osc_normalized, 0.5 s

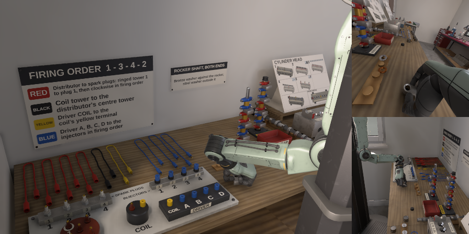R 364 125 804, 34 2 -94, 5 -100 0, 11, tips 22 34 129, 24 75 131, 8 53 90, -13 49 79. Base. Camera -559 438 1501, 91 -6 -41, -6 -100 2

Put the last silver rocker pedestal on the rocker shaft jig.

[0.018, -0.008, 0.121, 0.000, 0.000, 0.007, 1.00, 0.004, 0.035, -0.019, 0.008, -0.044, -0.017, 0.000, -0.003, -0.044, 0.000, 0.000, -0.036, 0.000, 0.000, 0.000]
